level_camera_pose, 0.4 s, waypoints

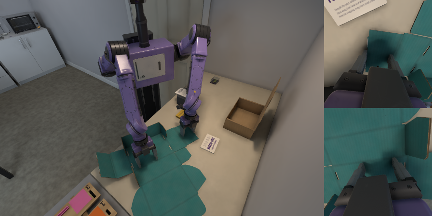R -114 707 385, 13 96 -24, -88 0 -47, 80. L 109 711 562, -5 100 -3, -89 -6 -45, 61. Base. Camera 725, -4 68 74, 100 6 0
R472677346513596476412500453080 L527678390495600497411494455061 B500500500

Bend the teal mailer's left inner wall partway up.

R472681346512597477412500453080 L522667387494600496411493455060
